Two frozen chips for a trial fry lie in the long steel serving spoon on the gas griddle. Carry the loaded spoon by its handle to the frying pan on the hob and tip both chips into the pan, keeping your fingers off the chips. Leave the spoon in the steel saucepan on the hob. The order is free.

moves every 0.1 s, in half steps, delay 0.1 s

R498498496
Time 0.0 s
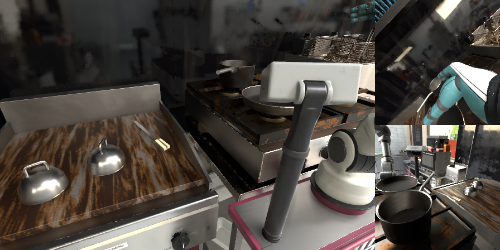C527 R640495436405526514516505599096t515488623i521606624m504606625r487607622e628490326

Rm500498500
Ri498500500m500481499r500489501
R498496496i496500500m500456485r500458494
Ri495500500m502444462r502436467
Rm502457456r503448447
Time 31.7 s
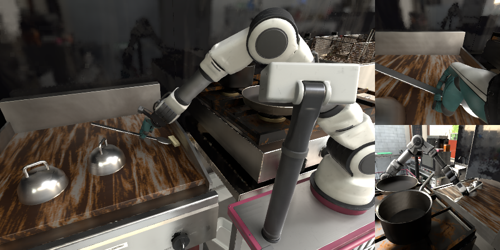C527 R450609440445584497490497599006t515531608i518558610m506545563r490543555e549509380

R511496506
R511496506e506496508
R510496502e505496513
hold
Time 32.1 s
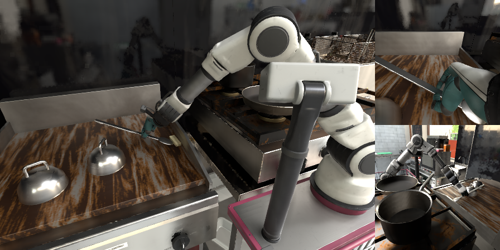C527 R452609441445584497490497599006t517530608i518558610m506545563r490543555e550508380

hold
R501498497
hold
hold
R500496500498500501500
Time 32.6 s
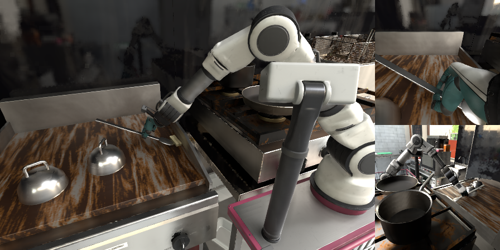C527 R452609441445584497490497599006t517530608i518558610m506545563r490543555e551507381

R499498503
R498500505496500502500
R497500508496502500500
R498500510496502500500
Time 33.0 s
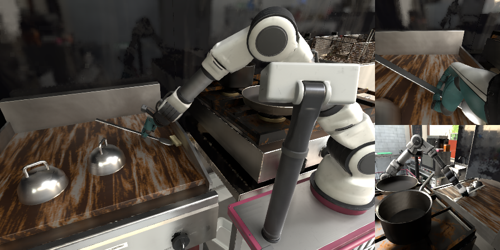C527 R452610442445583495490499599006t517530608i518558610m506545563r490543555e550508382

R498500510496502500500t499509492
R499500507494502502500
R500500511494502502500
R499500509496502502500
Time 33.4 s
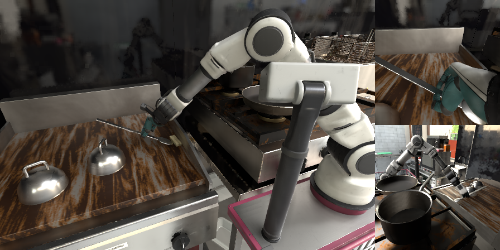C527 R451611444444583493492503600006t517530608i518558610m506545563r490543555e550509385

R500500511496502500500
R503498507496500500500
R508498508
R510498502498500501500
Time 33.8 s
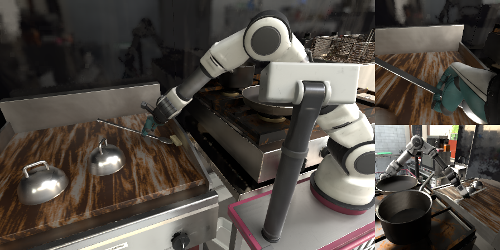C527 R451611447444583491493506600006t517530608i518558610m506545563r490543555e550509389

R512498502
R512496504
R510496502
R508496503
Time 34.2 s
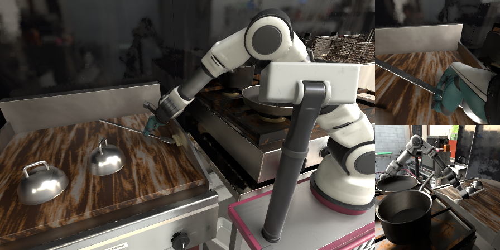C527 R453611447444582491493506600006t517530608i518558610m506545563r490543555e551508389

R501496497
hold
hold
hold
